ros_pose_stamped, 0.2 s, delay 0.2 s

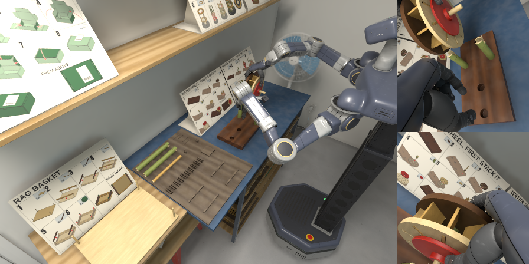R 561 42 314, 0 0 -100, 100 9 0, 61, tips 15 6 124, 21 82 125, 4 81 125, -12 80 121, -27 78 109. L 491 258 249, 0 0 -100, -34 94 0, 15, tips 15 -26 124, 15 -68 125, 6 -43 75, -10 -40 67, -21 -39 60. Base. Camera 91 1140 990, 47 -57 -67, -79 -61 -2
right_pose: {position: {x: 0.5608, y: 0.0422, z: 0.3144}, orientation: {x: -0.676, y: -0.737, z: 0.002, w: 0.001}}
right_gripper: {position: 0.0610}
right_thumb: {thumb_x: 0.0150, thumb_y: 0.0056, thumb_z: 0.1244}
right_index: {index_x: 0.0210, index_y: 0.0820, index_z: 0.1254}
right_middle: {middle_x: 0.0037, middle_y: 0.0811, middle_z: 0.1252}
right_ring: {ring_x: -0.0121, ring_y: 0.0799, ring_z: 0.1213}
right_little: {little_x: -0.0270, little_y: 0.0782, little_z: 0.1089}
left_pose: {position: {x: 0.4915, y: 0.2578, z: 0.2495}, orientation: {x: 0.175, y: -0.985, z: -0.001, w: 0.002}}
left_gripper: {position: 0.0149}
left_thumb: {thumb_x: 0.0151, thumb_y: -0.0255, thumb_z: 0.1245}
left_index: {index_x: 0.0150, index_y: -0.0676, index_z: 0.1251}
left_middle: {middle_x: 0.0064, middle_y: -0.0433, middle_z: 0.0747}
left_ring: {ring_x: -0.0099, ring_y: -0.0402, ring_z: 0.0665}
left_little: {little_x: -0.0215, little_y: -0.0389, little_z: 0.0600}
base: {forward: 0.0000, left: 0.0000, turn_left: 0.000}

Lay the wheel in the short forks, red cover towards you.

right_pose: {position: {x: 0.5613, y: 0.0435, z: 0.2873}, orientation: {x: -0.673, y: -0.740, z: 0.003, w: 0.000}}
right_gripper: {position: 0.0465}
right_thumb: {thumb_x: 0.0142, thumb_y: 0.0214, thumb_z: 0.1235}
right_index: {index_x: 0.0212, index_y: 0.0730, index_z: 0.1245}
right_middle: {middle_x: 0.0038, middle_y: 0.0765, middle_z: 0.1250}
right_ring: {ring_x: -0.0126, ring_y: 0.0770, ring_z: 0.1206}
right_little: {little_x: -0.0278, little_y: 0.0773, little_z: 0.1090}
left_pose: {position: {x: 0.4912, y: 0.2576, z: 0.2497}, orientation: {x: 0.175, y: -0.985, z: -0.002, w: 0.002}}
left_gripper: {position: 0.0145}
left_thumb: {thumb_x: 0.0146, thumb_y: -0.0257, thumb_z: 0.1238}
left_index: {index_x: 0.0147, index_y: -0.0679, index_z: 0.1251}
left_middle: {middle_x: 0.0063, middle_y: -0.0433, middle_z: 0.0747}
left_ring: {ring_x: -0.0099, ring_y: -0.0402, ring_z: 0.0666}
left_little: {little_x: -0.0216, little_y: -0.0389, little_z: 0.0594}
